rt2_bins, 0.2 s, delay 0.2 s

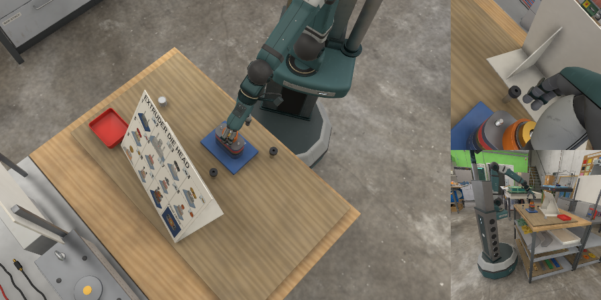R 482 -162 969, 2 4 -100, 89 -45 0, 82, tips 15 -2 125, 21 95 126, 4 95 125. Base. Camera 1040 -69 2137, -38 -9 -92, -27 96 1

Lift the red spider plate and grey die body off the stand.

0 127 127 129 128 128 128 38 128 128 128 128 128 128 128 128 128 128 128 128
